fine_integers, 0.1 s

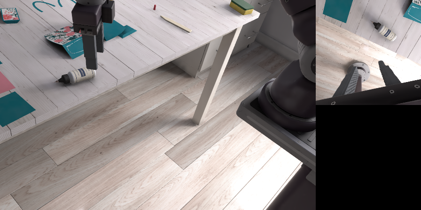R 507 171 173, -3 -12 -99, 62 -78 8, 52. Camera 35 573 614, 41 -61 -67, -71 -68 18
50674,17060,17299,28672,9892,-976,5213

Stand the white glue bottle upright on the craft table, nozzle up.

53145,16809,16194,27557,12168,-1313,5213
